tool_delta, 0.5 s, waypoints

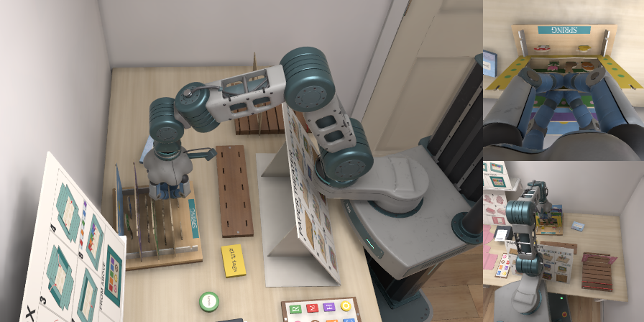R -103 1049 674, -3 100 0, -58 -1 -81, 3, tips 0 -11 156, 11 0 156, 0 11 157, -11 0 156. Base. Camera 2017, 6 80 59, 100 -7 0

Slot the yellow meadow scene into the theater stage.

R499498510499501500497t500517490i475500483m500472481r526500482 B500500500
